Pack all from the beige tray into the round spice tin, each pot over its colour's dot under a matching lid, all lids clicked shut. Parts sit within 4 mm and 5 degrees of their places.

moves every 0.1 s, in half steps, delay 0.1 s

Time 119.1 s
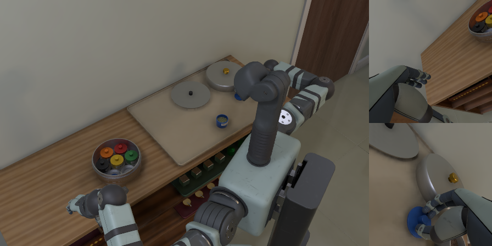C547 R562817593500600500458500591020t513523604i520556606m505556605r492534556e625753530 L424763405500600500581500442081t513510603i518411604m503411605r489410602e470725333

Rt500504500i500494500m500495500
Rt500504500i500496500m500495500
Rt500502500i500499500m500495500
Rt500499500i500501500m500495500
Rt500502500i499498500m500499500
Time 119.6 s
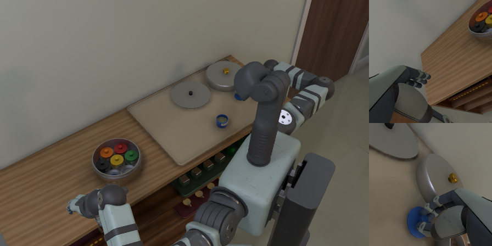C547 R562817593500600500458500591010t513527605i520549606m505549605r492534556e625753530 L424763405500600500581500442081t513510603i518411604m503411605r489410602e470725333

Rt500507498i499496499m500498499r500500499
Rt501511497i499494498m500498498r500500497
R500496498t500509497i499496498
R500474498502496500500m500497498
R500450498502490500500t501508498i499496499r500500498
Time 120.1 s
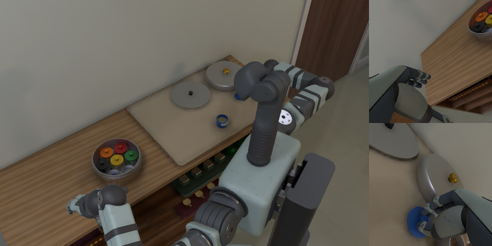C547 R562816593500600500458500591008t513528604i520549605m505549605r492534553e625753530 L424763405500600500581500442081t513510603i518411604m503411605r489410602e470725333

R498428491500484500500r500500498
R491420479500480500500i499495499r500500498
R476438455500474500500t501509497m500496498r500500498
R463466433500468500500t501510497i499494498r500500498
R460486427500466500500t501511497m499495498r500500498
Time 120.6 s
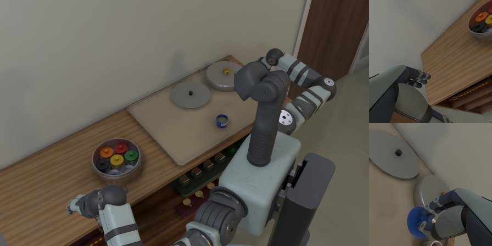C547 R558800586500600501441499581008t513529604i520549606m506549605r492534550e626752528 L424763405500600500581500442081t513510603i518411604m503411605r489410602e470725333

R462496429498466500500r500501498
R465498434498466500500
R464500436500466500500t502511496i499494498m500495498
R466500438500466500500r500501499
R466498438500466500500
